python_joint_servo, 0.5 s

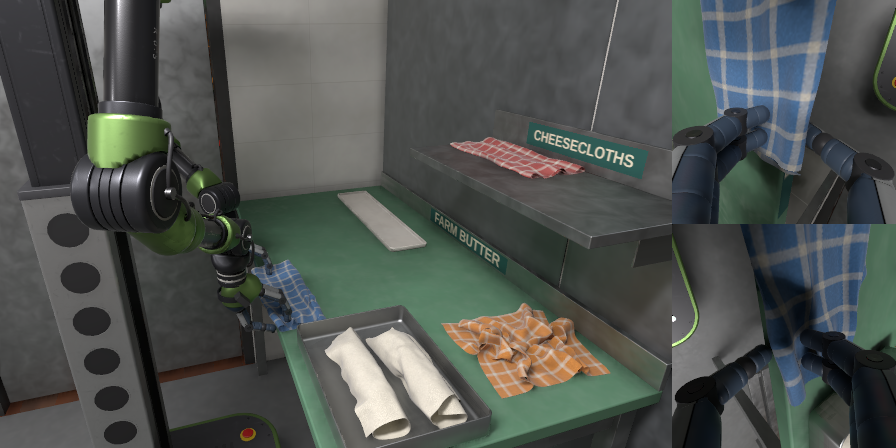R joints -63 -28 91 2 -64 62, 229 -90 802, 62 0 -79, 79 0 62, 25, tips 0 -19 146, 12 22 148, -12 22 147. L joints -51 -33 93 2 -61 51, 230 136 802, 62 0 -79, -79 0 -62, 24, tips 0 19 145, 12 -21 147, -12 -22 147. Torso joints 818. Base. Camera 95 -946 1393, 28 88 -39, 95 -31 -1
right.servo_j([-1.101, -0.483, 1.581, 0.031, -1.113, 1.086])
right.gripper.move(0.025)
right.move_thumb(0.000, -0.019, 0.146)
right.move_index(0.012, 0.022, 0.148)
right.move_middle(-0.012, 0.022, 0.147)
left.servo_j([-0.897, -0.569, 1.623, 0.032, -1.073, 0.883])
left.gripper.move(0.024)
left.move_thumb(0.000, 0.019, 0.145)
left.move_index(0.012, -0.021, 0.147)
left.move_middle(-0.012, -0.022, 0.147)
torso.move(0.818)
base.move(0.000, 0.000, 0.000)

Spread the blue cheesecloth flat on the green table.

right.servo_j([-1.126, -0.492, 1.598, 0.034, -1.122, 1.109])
right.gripper.move(0.006)
right.move_thumb(0.000, -0.008, 0.142)
right.move_index(0.012, 0.011, 0.144)
right.move_middle(-0.012, 0.011, 0.144)
left.servo_j([-0.928, -0.580, 1.639, 0.034, -1.078, 0.913])
left.gripper.move(0.000)
left.move_thumb(0.000, 0.002, 0.139)
left.move_index(0.012, -0.005, 0.142)
left.move_middle(-0.012, -0.005, 0.142)
